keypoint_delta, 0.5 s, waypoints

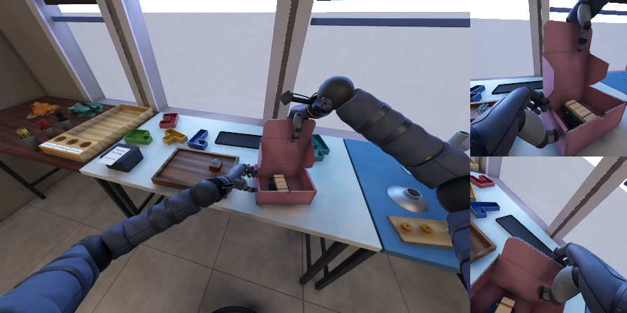R 201 320 500, -7 99 8, 0 -8 100, 44, tips 15 17 124, 20 75 125, 4 76 125, -13 77 121, -28 79 109. L 71 471 402, 67 72 17, -11 32 -94, 42, tips 16 -18 124, 21 -74 125, 4 -77 125, -13 -77 121, -27 -79 109. Base. Head 4 41. Camera 557, 0 65 76, 100 0 0

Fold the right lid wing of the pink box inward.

R476502501516500505516500496t500500500i500500500m500500500r500500500l500501500 L502506502499500501499506493t501500500i498502499m500500500r500500500l500500500 B500500500 E500500
